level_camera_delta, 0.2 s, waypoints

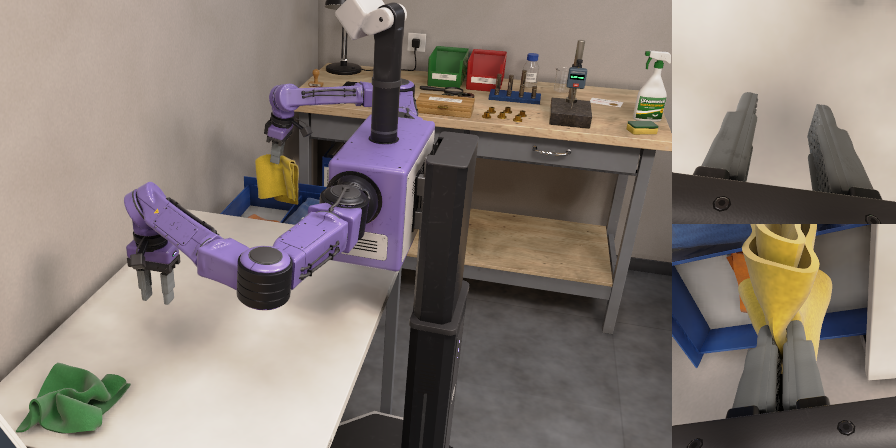R -171 848 2077, -16 98 15, -30 10 -95, 8. L -361 835 1280, 0 100 0, -96 0 26, 40. Base. Camera 1159, 1 46 89, 100 -2 0

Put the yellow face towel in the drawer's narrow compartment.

R480521555504499499497 L500500500 B500500500
